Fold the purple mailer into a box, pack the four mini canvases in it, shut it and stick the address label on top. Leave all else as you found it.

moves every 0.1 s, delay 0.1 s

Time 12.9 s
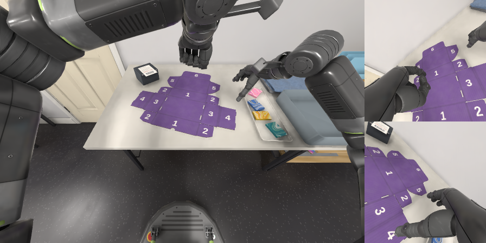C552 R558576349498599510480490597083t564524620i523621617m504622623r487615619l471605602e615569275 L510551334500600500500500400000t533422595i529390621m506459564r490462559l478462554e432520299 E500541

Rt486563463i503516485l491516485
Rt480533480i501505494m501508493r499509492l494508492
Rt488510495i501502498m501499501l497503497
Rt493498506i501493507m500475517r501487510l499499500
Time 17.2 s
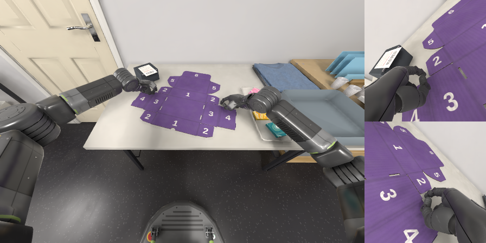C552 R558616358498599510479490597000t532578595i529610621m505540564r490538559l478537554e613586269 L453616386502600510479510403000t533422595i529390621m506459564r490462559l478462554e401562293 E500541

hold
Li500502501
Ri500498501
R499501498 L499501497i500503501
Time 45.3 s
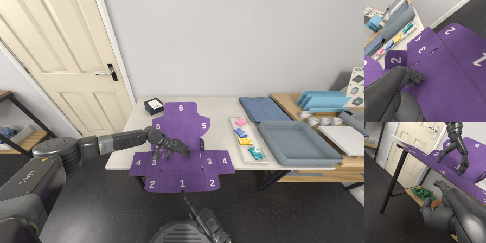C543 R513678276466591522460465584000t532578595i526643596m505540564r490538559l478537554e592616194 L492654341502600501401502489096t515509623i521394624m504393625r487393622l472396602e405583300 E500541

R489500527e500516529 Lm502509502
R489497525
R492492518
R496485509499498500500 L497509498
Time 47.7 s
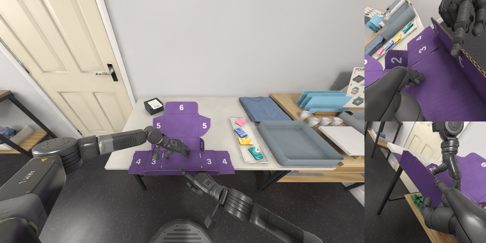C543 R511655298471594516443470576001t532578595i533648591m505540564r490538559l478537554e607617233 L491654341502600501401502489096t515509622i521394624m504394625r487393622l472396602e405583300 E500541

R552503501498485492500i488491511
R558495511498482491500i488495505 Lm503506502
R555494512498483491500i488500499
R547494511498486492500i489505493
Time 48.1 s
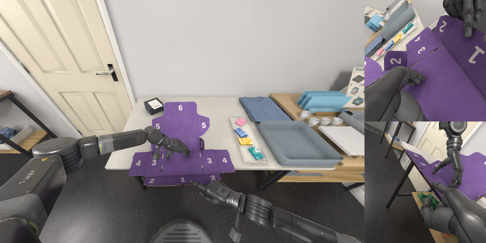C543 R528657294475596511429474565000t532578595i528640602m505540564r490538559l478537554e624597238 L492654341502600501401502489096t517509623i521394624m504394626r487393622l472395602e405583300 E500541

R539495509498489493500i491506491 Lt498499500m501505501
R535494508499490494500i499507491
R534494508499489494500i507502499
R534494508499489494500i509499503 Lt497499500m501504501
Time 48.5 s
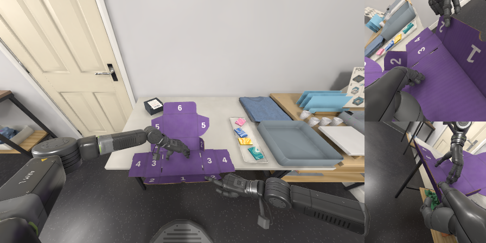C543 R547655298484599506416483552000t532578595i517645593m505540564r490538559l478537554e632575246 L491654341502600501401503489096t517509623i521394624m505395625r487393622l472395602e405583300 E500541

R534494508500489494500i508495507
R532495507500489494500i509492509
R520496505500492497500i508492508 Lt496499500
R506498502i506493506 Lm501504502
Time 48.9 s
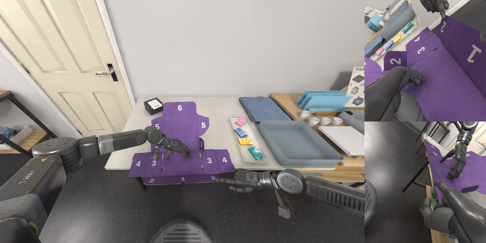C543 R562653301492600504408491538000t532578595i528643597m505540564r490538559l478537554e634567244 L491654341502600501401502489096t517509623i521394624m504394625r487393622l472395602e405583300 E500541

Ri500497502
Ri493503497
Ri489508491 Lm500503502
Ri489509490
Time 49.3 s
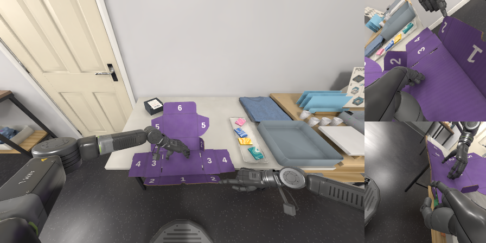C543 R564653301492600503407491535000t532578595i531639601m505540564r490538559l478537554e634567244 L491654341502600501401502489096t515509623i521394624m504394625r487393622l472395602e404583300 E500541

Ri490506492
Ri501501500 Lm500503501
Ri505497504
Ri507496505 Lt499499500
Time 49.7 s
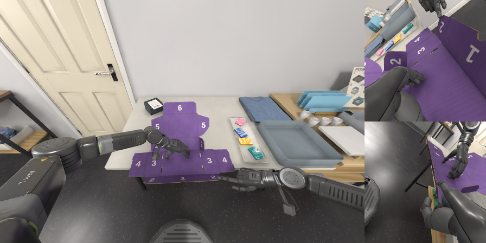C543 R564653301492600503407492535001t532578595i519648591m505540564r490538559l478537554e634567244 L491654341503600501401503489096t515509623i521394624m504394626r487393622l472395602e404583300 E500541

Ri509495505
Ri510493506
Ri509493506 Lm501502501
Ri505496505 Lt500499500
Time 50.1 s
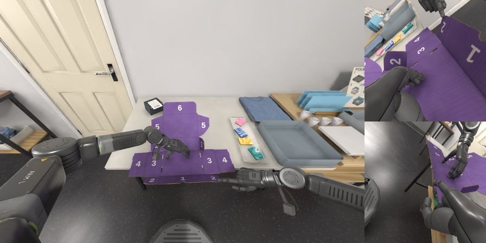C543 R564653301492600503407492535000t532578595i530642598m505540564r490538559l478537554e634567244 L491654341502600501401503489096t515509623i521394624m504394625r487393622l472395602e404583300 E500541

Ri497497504
Ri489500502
Ri489505495
Ri489509490
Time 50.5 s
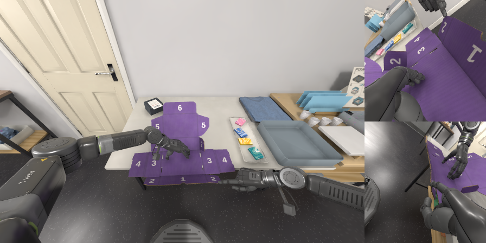C543 R564653301492600503407491535000t532578595i531639602m505540564r490538559l478537554e634567244 L491654341502600501401502489096t515508623i521394624m504394625r487393622l472395602e404583300 E500541

Ri491506491 Lt500499500
Ri500503495 Lm500502501
Ri505499502
Ri508498503 Lt501499501
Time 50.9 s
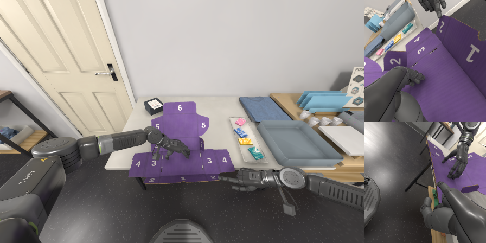C543 R564653301492600503407492535000t532578595i519646593m505540564r490538559l478537554e634567244 L491654341502600501401502489096t515509623i521394624m504394625r487393622l472395602e405583300 E500541

Ri508496506
Ri510494506
Ri509494505
Ri507499500
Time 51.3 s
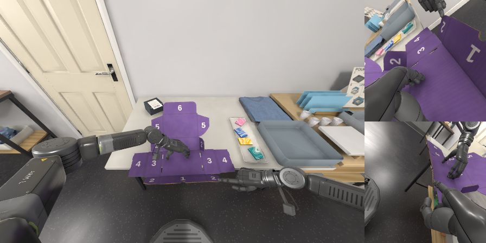C543 R564653301492600503407492535000t532578595i529643598m505540564r490538559l478537554e634567244 L491654341502600501401502490096t515508623i521394624m504394625r487393622l472395602e405583300 E500541

Ri500502497
Ri492505494
Ri489506493
Ri489505494
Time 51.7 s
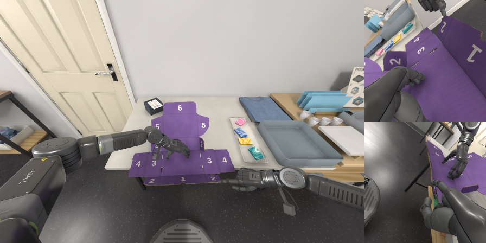C543 R564653301492600503407491535000t532578595i532643597m505540564r490538559l478537554e634567244 L491654341502600501401502490096t515508623i521394624m504394625r487393622l472395602e405583300 E500541

Ri493501499
Ri501498504 Lt501500500m500501501
Ri505497505 Lt501499500
Ri507496505
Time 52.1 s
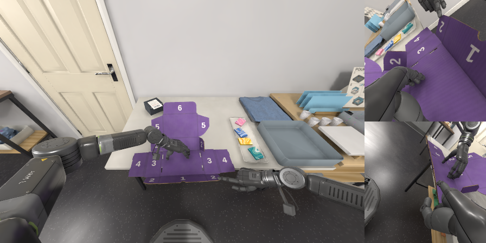C543 R564653301492600503407492535001t532578595i521647593m505540564r490538559l478537554e634567244 L491654341502600501401502490096t515508623i521394624m504394625r487393622l472395602e405583300 E500541

Ri509496504
Ri510499499 Lt502500500
Ri507499499
Ri502500499
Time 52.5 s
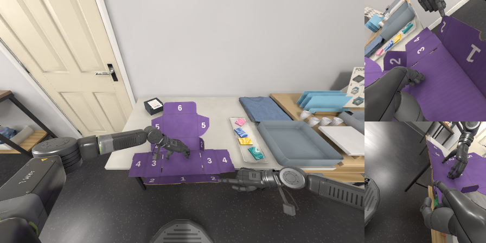C543 R564653301492600503407492535000t532578595i531643597m505540564r490538559l478537554e634567244 L491654341502600501401502490096t515508623i521394624m504394625r487393622l472395602e405583300 E500541

Ri494500501 Lm499501502
Ri488499502
Ri488496505
Ri488496505
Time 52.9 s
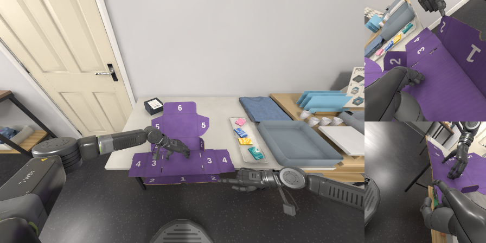C543 R564653301492600503407491535000t532578595i528644596m505540564r490538559l478537554e634567244 L491654341502600501401502490096t516508623i521394624m504394626r487393622l472395602e405583300 E500541

Ri497498503
Ri504502498 Lm500501501
Ri508503497
Ri512504494 Lm500501500
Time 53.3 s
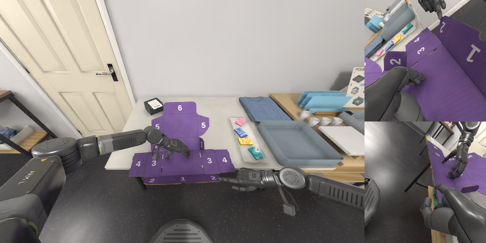C543 R564653301492600503407492535000t532578595i520641600m505540564r490538559l478537554e634567244 L491654341503600501401503490096t516508623i521394624m504394626r487393622l472395602e404583300 E500541

Ri512503494
Ri513503494 Lt501499500
Ri507501497
Ri497499502 Lm499501501
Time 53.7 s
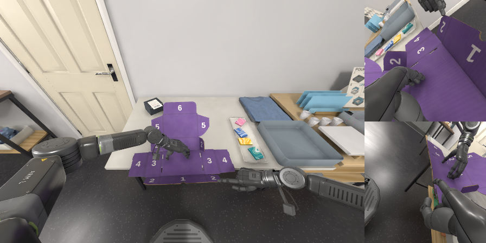C543 R564653301492600503407492535000t532578595i534646593m505540564r490538559l478537554e634567244 L491654341502600501401502490096t516509623i521394624m504394625r487393622l472396602e405583300 E500541

Ri491498505 Lt500499500
Ri491498504
Ri487495507
Ri487492509
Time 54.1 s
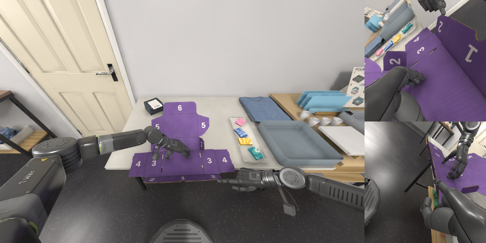C543 R564653301492600503407491535001t532578595i532646593m505540564r490538559l478537554e634567244 L491654341502600501401502490096t516509623i521394624m504393625r487393622l472395602e405583300 E500541

Ri487490511
Ri487489511
Lm501501501
Ri491491508
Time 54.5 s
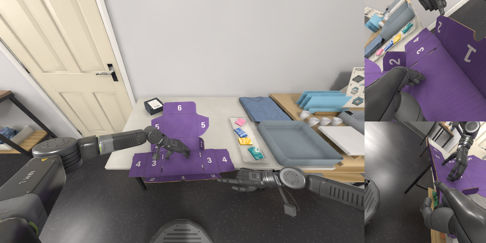C543 R563652301491599504406490533000t532578595i525644596m505540564r490538559l478537554e634567244 L491654341502600501401502489096t515508623i521394624m502393625r487393622l472395602e405583300 E500541

Ri495493507 Lm503501501
Ri498494506
Ri500495505 Lm503502502
Ri502496504
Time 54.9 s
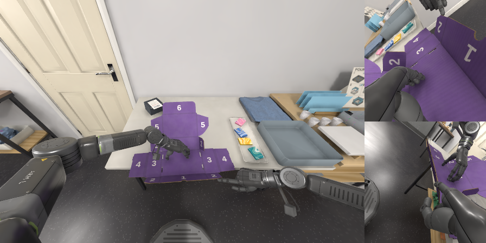C543 R563652301490599504406490533000t532578595i525643597m505540564r490538559l478537554e634567244 L491654341502600501401502489096t516508623i521394624m503393625r487393622l472395602e405583300 E500541

Ri501497503 Lm503502502
Ri499498501
Ri496500500
R501501502499501498500i492501499
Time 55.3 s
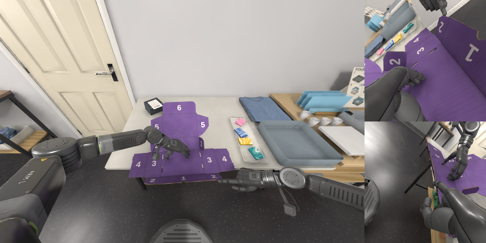C543 R564653301491600504406490534000t532578595i530642598m505540564r490538559l478537554e634567244 L491654341502600501401502489096t517508623i521394624m504393626r487393622l472395602e404583300 E500541

Ri489501499
Ri488500500
Ri489498502 Lt499499500m503502501
Ri493494507
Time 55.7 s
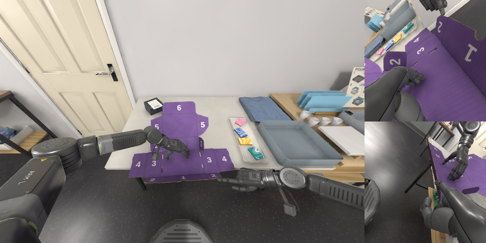C543 R564652301491600504406491534001t532578595i524646593m505540564r490538559l478537554e634567244 L491654341502600501401503489096t516508623i521394624m504394626r487393622l472395602e404583300 E500541

Ri499491511 Lt498499500
Ri504489513
Ri508489512 Lm503502500
R502502502i508492508
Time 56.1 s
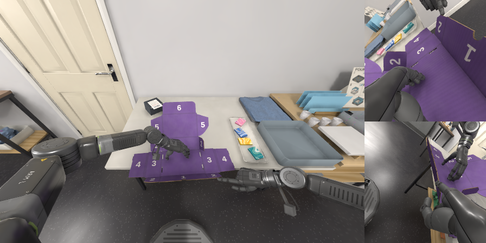C543 R563652301491600504406490534000t532578595i525644596m505540564r490538559l478537554e634567244 L491654341502600501401503489096t516508622i521394624m504393626r487393622l472395602e404583300 E500541

Ri503496503
Ri496502498
Ri494505494
Ri495505495 Lm502502502
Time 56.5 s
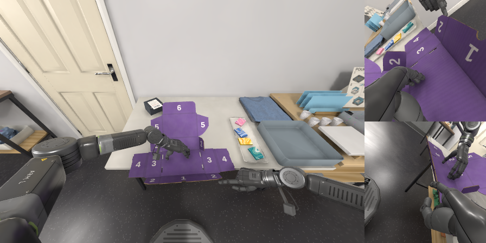C543 R564653301492600503407492535000t532578595i532638602m505540564r490538559l478537554e634567244 L491654341502600501401502489096t516509622i521394624m505393625r487393622l472395602e405583300 E500541

hold
Lm501503502
Lt498499500
hold
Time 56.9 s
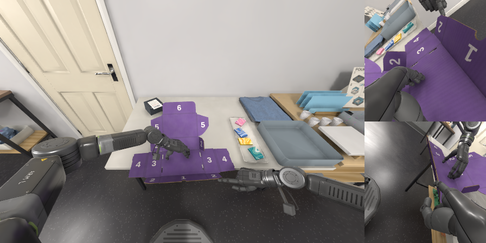C543 R564653301493600503407492535000t532578595i527643597m505540564r490538559l478537554e634567244 L491654341502600501401502489096t516509622i521394624m504393625r487393622l472395602e404583300 E500541

hold
hold
hold
hold
hold
hold
Lm501503501
hold
hold
Lm500503502
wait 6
Lm501502501
Lt500499501
hold
hold
hold
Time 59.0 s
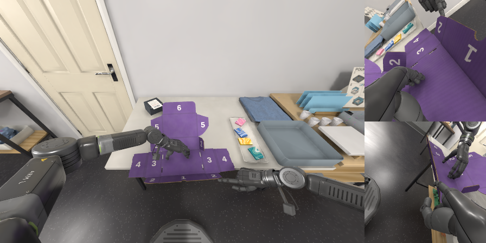C543 R564653301493600503407492535000t532578595i527643597m505540564r490538559l478537554e634567244 L491654341502600501401502489096t515508623i521394624m504394625r487393622l472395602e404583300 E500541

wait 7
Lt501500500
hold
hold
hold
hold
Lm501501501
hold
hold
Lm501501500
R498501497
R497505490
R497508487
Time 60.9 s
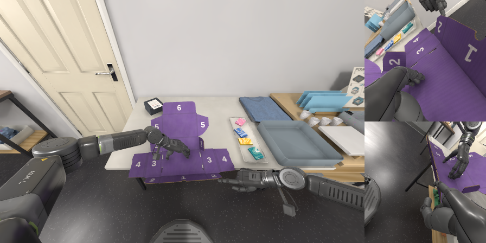C543 R564653300493600503407492535000t532578595i527643597m505540564r490538559l478537554e634567244 L491654341502600501401502489096t516508623i521394624m504394625r487393622l472395602e405583300 E500541

R498505491
hold
Lm501501502
hold
hold
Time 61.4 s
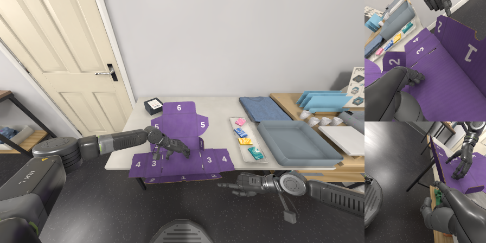C543 R563655297493600503407492535000t532578595i527643597m505540564r490538559l478537554e634567243 L491654341502600501401502489096t516508623i521394624m504394625r487393622l472396602e405583300 E500541

hold
R498499500 Lm500501501
hold
hold
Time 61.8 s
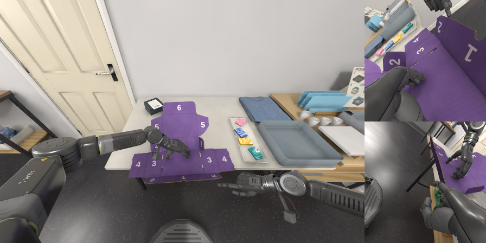C543 R563655297493600503407492535000t532578595i527643597m505540564r490538559l478537554e634567243 L491654341502600501401502489096t516508623i521394624m504394625r487393622l472395602e405583300 E500541

hold
hold
hold
hold
Lt501500500
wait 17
Lm500500501
hold
hold
Lt502500500
hold
hold
hold
hold
hold
hold
hold
hold
hold
hold
hold
hold
Lt501500500m501500500
hold
hold
hold
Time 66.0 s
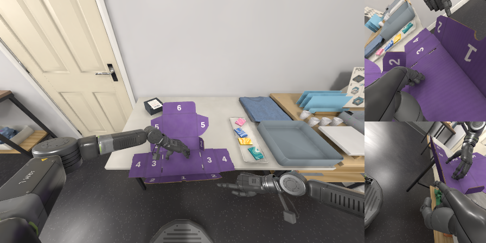C543 R563655297493600503407492535000t532578595i527643597m505540564r490538559l478537554e634567243 L491654341502600501401502489096t516508623i521394624m504393625r487393622l472395602e405583300 E500541

hold
Lm500501501
hold
Lm500501502
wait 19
Lm501501500
hold
hold
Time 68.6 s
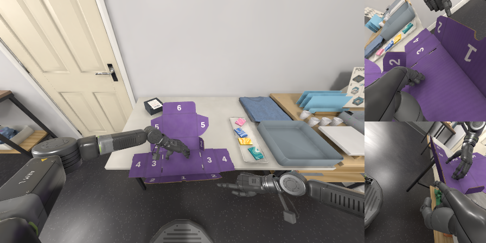C543 R563655297493600503407492535000t532578595i527643597m505540564r490538559l478537554e634567243 L491654341502600501401502489096t516509623i521394624m504394625r487393622l472395602e404583300 E500541

hold
R503509520499500497500
R507517538498499495500 Lm500501502
R504507537498497494500
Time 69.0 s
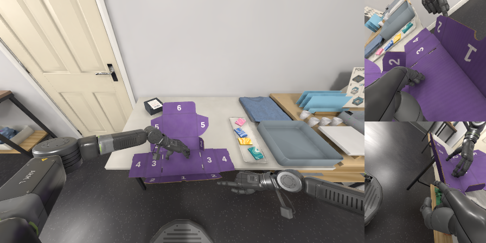C543 R564658302495600502406495535000t532578595i527643597m505540564r490538559l478537554e634569245 L491654341502600501401502489096t515508623i521394624m504393625r487393622l472395602e405583300 E500541

R501492525498496494500e495504519
R499485518499496495500
R498484516499495495500i500501499
R495483517498494494500
